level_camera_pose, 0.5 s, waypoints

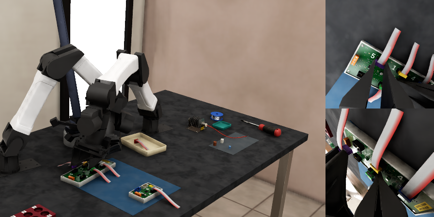R -178 754 1517, 7 64 -77, 13 76 64, 0. L -227 725 1476, -20 98 3, 21 2 98, 17. Camera 779, 2 34 94, 100 -7 0
R456689629507564423513576564000 L443681619480598503521502598017

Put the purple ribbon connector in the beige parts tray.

R456689629506564424514575565000 L448678617479598504520500598007
